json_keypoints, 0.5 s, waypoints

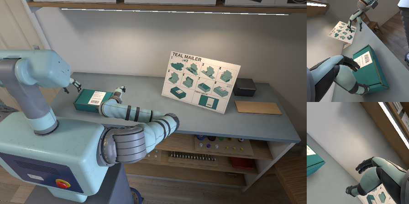R 450 -52 152, 57 0 -82, 82 1 57, 50, tips 12 8 105, 18 71 106, 4 71 106. L 448 250 144, 0 -1 -100, -40 92 -1, 50, tips 12 -8 104, 18 -70 105, 4 -71 105. Base. Camera -216 -375 820, 69 15 -71, 19 -98 -1
{"right": {"points": [380.7, -51.5, 250.4, 421.0, -52.1, 132.1, 478.2, -51.7, 172.2], "thumb": [12.4, 8.4, 104.6], "index": [17.7, 70.9, 105.6], "middle": [3.7, 70.9, 105.5]}, "left": {"points": [447.7, 251.6, 264.4, 433.9, 282.1, 144.0, 461.9, 218.3, 144.8], "thumb": [12.3, -8.3, 104.3], "index": [17.6, -70.3, 105.1], "middle": [3.7, -70.7, 104.9]}, "base": [0.0, 0.0, 0.000]}

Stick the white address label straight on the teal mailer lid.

{"right": {"points": [380.7, -52.1, 250.3, 420.8, -52.5, 131.9, 478.3, -52.2, 172.2], "thumb": [12.5, 8.2, 104.6], "index": [17.7, 71.1, 105.6], "middle": [3.7, 71.0, 105.5]}, "left": {"points": [442.6, 323.2, 274.4, 424.8, 351.8, 154.1, 460.4, 291.7, 154.8], "thumb": [12.4, -8.4, 104.4], "index": [17.6, -70.5, 105.1], "middle": [3.7, -70.5, 104.8]}, "base": [0.0, 0.1, 0.000]}
